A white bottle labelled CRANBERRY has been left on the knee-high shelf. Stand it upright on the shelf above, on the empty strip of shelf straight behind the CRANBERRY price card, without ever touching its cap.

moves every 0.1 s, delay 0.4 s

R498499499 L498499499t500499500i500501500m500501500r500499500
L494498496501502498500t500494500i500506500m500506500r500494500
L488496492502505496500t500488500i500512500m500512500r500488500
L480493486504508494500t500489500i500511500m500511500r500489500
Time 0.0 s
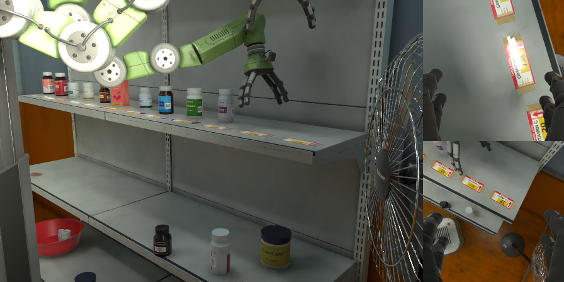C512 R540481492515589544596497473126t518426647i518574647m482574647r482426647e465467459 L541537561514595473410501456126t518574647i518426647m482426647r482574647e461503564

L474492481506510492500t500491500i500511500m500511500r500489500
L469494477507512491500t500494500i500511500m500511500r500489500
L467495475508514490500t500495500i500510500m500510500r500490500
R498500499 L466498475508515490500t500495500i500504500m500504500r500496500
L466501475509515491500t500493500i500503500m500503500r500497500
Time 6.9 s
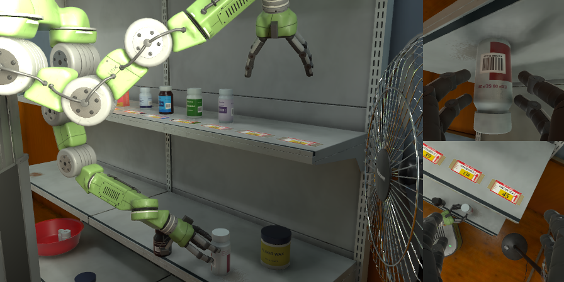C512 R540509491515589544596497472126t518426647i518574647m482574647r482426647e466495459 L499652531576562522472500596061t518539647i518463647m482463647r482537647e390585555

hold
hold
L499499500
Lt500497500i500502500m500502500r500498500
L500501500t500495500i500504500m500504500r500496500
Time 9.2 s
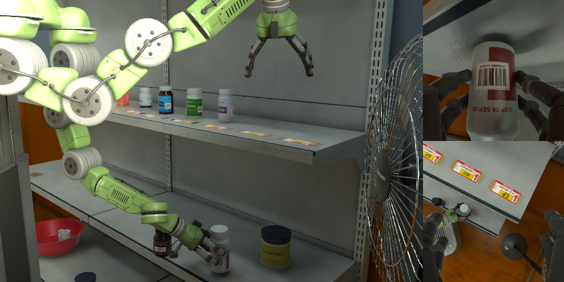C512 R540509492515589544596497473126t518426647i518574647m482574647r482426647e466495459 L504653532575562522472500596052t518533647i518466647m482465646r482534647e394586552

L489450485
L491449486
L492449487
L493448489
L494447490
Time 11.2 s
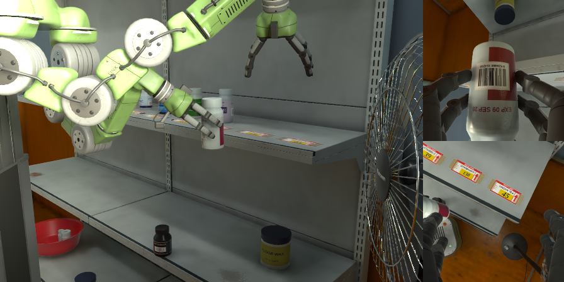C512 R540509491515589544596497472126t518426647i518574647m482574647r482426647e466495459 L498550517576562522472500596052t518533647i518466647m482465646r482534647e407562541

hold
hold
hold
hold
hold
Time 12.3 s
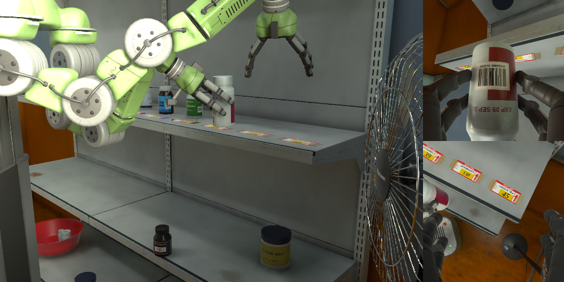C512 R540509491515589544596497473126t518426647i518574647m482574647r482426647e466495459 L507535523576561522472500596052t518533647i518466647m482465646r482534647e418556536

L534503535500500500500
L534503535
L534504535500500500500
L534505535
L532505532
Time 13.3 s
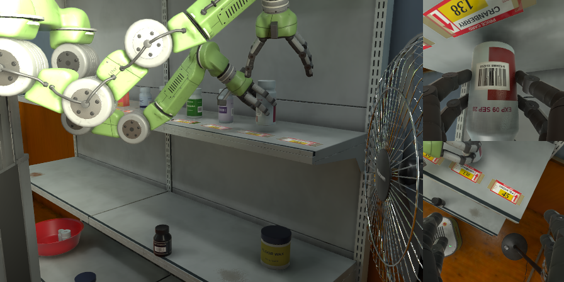C512 R540509492515589544596497472126t518426647i518574647m482574647r482426647e465495459 L543541558575563522472500596051t518533647i518466647m482465646r482534647e441555548

R498499499 L500507501
L499503500
hold
L499503500
hold
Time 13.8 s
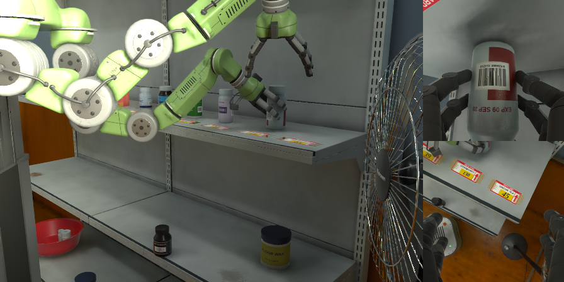C512 R540509492515589544596497472126t518426647i518574647m482574647r482426647e465495459 L552546566574563522472499596051t518533647i518466647m482465646r482534647e445555552

hold
L499502499t500496499i500505499m500505499r500495499
L499501500t501500500i500501500m500501500r500499500
Lt500501500i500499500m500499500r500501500
Lt500502500i500498500m500498500r500502500
Lt500502500i500498500m500498500r500502500
Lt500503500i500497500m500497500r500503500
Lt500508500i500492500m500492500r500508500
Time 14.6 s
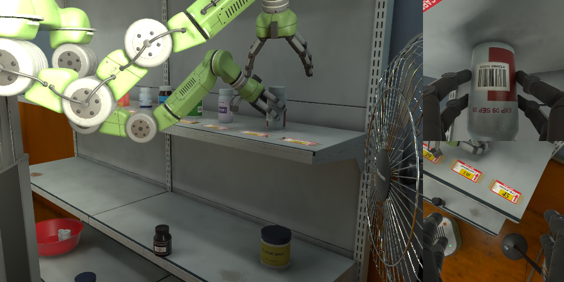C512 R540509491515589544596497473126t518426647i518574647m482574647r482426647e465495459 L551546566575563523472499596053t519534647i518465647m482464647r482535647e444556552

Lt500510500i500492500m500492500r500509500
Lt500507500
L498498499i500497500r500503500
L491493497
L483487494
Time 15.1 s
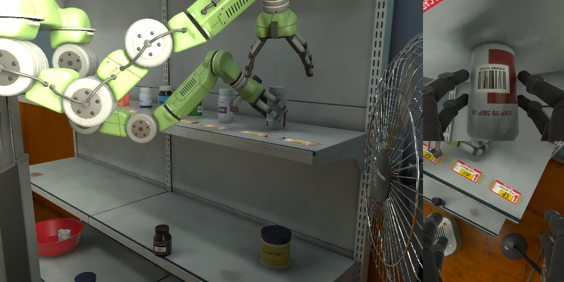C512 R540509492515589544596497473126t518426647i518574647m482574647r482426647e465495459 L552547567575563523471499596066t519541647i518459647m482459647r482541647e444556552

L475481490
L469478486
L464477483
L463479481
L469484482
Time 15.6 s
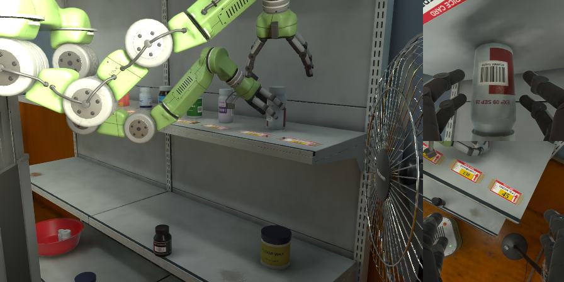C512 R540509492515589544596497473126t518426647i518574647m482574647r482426647e465495459 L548544565575563523472499596074t519545647i518455647m482455647r482545647e443556551

L478489487
L488494493e494495497
Le497496499
hold
hold
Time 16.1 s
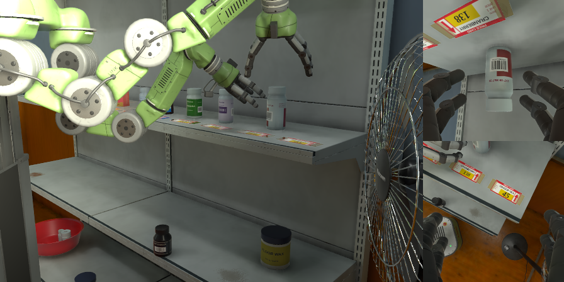C512 R540509491515589544596497473126t518426647i518574647m482574647r482426647e465495459 L530533556575562522472500596075t519545647i518455647m482455647r482545647e436554547

hold
hold
hold
hold
hold
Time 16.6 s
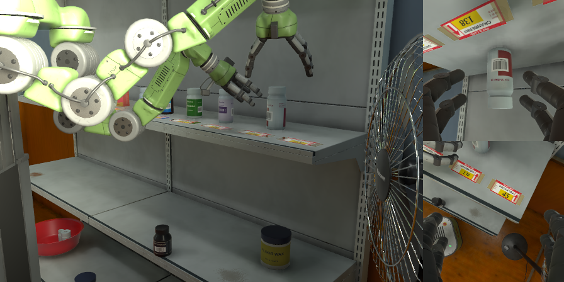C512 R540509492515589544596497473126t518426647i518574647m482574647r482426647e465495459 L529533555575563523472499596075t519545647i518455647m482455647r482545647e434553547

hold
hold
hold
hold
hold
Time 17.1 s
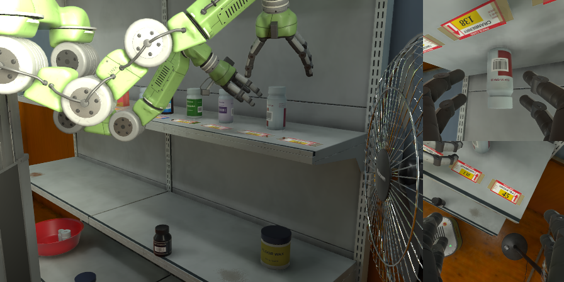C512 R540509491515589544596497473126t518426647i518574647m482574647r482426647e465495459 L529533555575563523472499596075t519545647i518455647m482455647r482545647e434553547

done
